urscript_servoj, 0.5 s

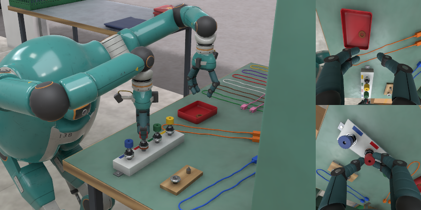R joints 129 40 -70 102 102 -95 -43, 437 28 97, 1 1 -100, -69 72 0, 16, tips 0 -16 145, 12 18 147, -12 17 146. L joints 151 104 -105 118 -70 94 43, 427 349 126, 0 0 -100, 100 2 0, 40, tips 0 29 145, 12 -28 146, -12 -28 146. Torso joints 324. Base. Camera 1192 -771 704, -60 68 -42, 75 66 0
servoj([2.2472, 0.7019, -1.2303, 1.7787, 1.7865, -1.6598, -0.7419]) # right
rq_move(223) # right
set_thumb([0.000, -0.016, 0.145]) # right
set_index([0.012, 0.018, 0.147]) # right
set_middle([-0.012, 0.017, 0.146]) # right
servoj([2.6349, 1.8208, -1.8246, 2.0551, -1.2173, 1.6337, 0.7498]) # left
rq_move(174) # left
set_thumb([0.000, 0.029, 0.145]) # left
set_index([0.012, -0.028, 0.146]) # left
set_middle([-0.012, -0.028, 0.146]) # left
set_torso([0.324])
set_base([0.000, 0.000, 0.0000])

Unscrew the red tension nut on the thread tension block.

servoj([2.1841, 0.6714, -1.1521, 1.7646, 1.7403, -1.7273, -1.8456]) # right
rq_move(254) # right
set_thumb([0.000, -0.007, 0.141]) # right
set_index([0.012, 0.010, 0.144]) # right
set_middle([-0.012, 0.010, 0.144]) # right
servoj([2.6313, 1.8190, -1.8275, 2.0554, -1.2190, 1.6290, 0.7499]) # left
set_index([0.012, -0.027, 0.146]) # left
set_middle([-0.012, -0.027, 0.146]) # left
set_torso([0.325])
set_base([0.000, 0.000, -0.0001])
